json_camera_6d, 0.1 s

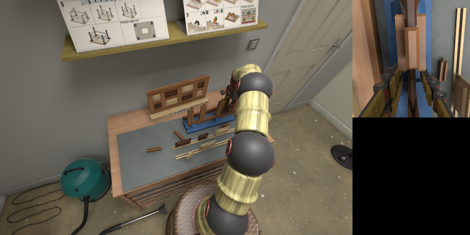R 370 -72 1090, 1 63 78, 32 74 -60, 33. Camera 945, 0 -61 -79
{"arm": {"position": [0.370, -0.072, 1.090], "rotation": [0.947, -0.260, 0.191, 0.322, 0.735, -0.596], "gripper": 0.033}}

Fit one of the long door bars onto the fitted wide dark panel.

{"arm": {"position": [0.370, -0.088, 1.068], "rotation": [0.947, -0.258, 0.193, 0.322, 0.735, -0.597], "gripper": 0.033}}
